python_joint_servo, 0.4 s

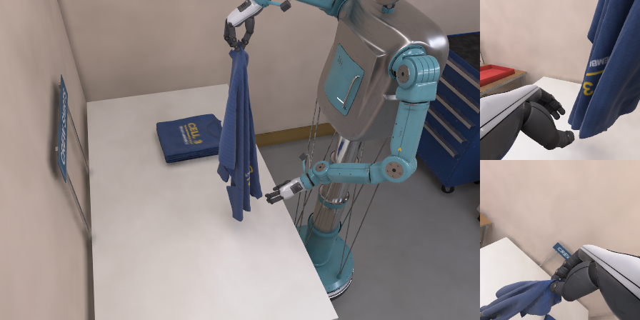R joints 110 -2 -72 63 66 -97 60, 517 40 1663, 0 0 -100, 100 1 0, 0, tips 15 38 124, 21 53 126, 3 52 124. L joints 2 25 -55 80 128 37 -27, 383 131 1066, 44 -56 -71, -79 -61 0, 35, tips 15 -22 124, 21 -72 126, 4 -72 126. Torso joints 731. Base. Camera 825 1092 2258, -21 -68 -70, -96 26 4
right.servo_j([1.913, -0.028, -1.259, 1.104, 1.156, -1.700, 1.043])
right.gripper.move(0.000)
right.move_thumb(0.015, 0.038, 0.124)
right.move_index(0.021, 0.053, 0.126)
right.move_middle(0.003, 0.052, 0.124)
left.servo_j([0.040, 0.444, -0.959, 1.392, 2.235, 0.640, -0.479])
left.gripper.move(0.035)
left.move_thumb(0.015, -0.022, 0.124)
left.move_index(0.021, -0.072, 0.126)
left.move_middle(0.004, -0.072, 0.126)
torso.move(0.731)
base.move(0.000, 0.000, 0.000)

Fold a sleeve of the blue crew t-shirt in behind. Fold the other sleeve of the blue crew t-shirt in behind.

right.servo_j([1.914, -0.028, -1.258, 1.104, 1.156, -1.700, 1.043])
right.move_thumb(0.019, 0.068, 0.110)
right.move_index(0.019, 0.032, 0.116)
right.move_middle(0.005, 0.045, 0.120)
left.servo_j([0.102, 0.324, -0.965, 1.228, 2.183, 0.607, -0.442])
left.gripper.move(0.036)
left.move_middle(0.004, -0.073, 0.126)
